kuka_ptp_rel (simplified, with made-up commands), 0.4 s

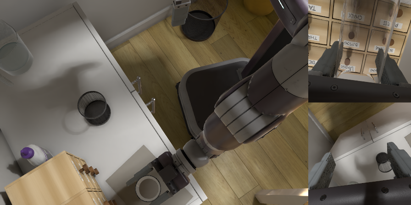R joints -32 11 33 104 0 33 32, 349 -10 357, 0 0 -100, 0 100 0, 94. L joints 21 79 49 56 0 -80 0, 521 362 120, 91 34 -25, -35 94 0, 66. Torso joints 919. Camera 483 368 911, -7 -28 -96, -97 25 0

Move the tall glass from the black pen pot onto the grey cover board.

R: PTP_REL {A1 0.03, A2 0.02, A3 -0.03, A4 -0.04, A5 0.02, A6 0.05, A7 -0.05}
L: PTP_REL {A1 -0.05, A2 0.26, A3 -0.04, A4 -0.20, A5 0.10, A6 -0.14, A7 -0.17}
L: GRIP(94.0)
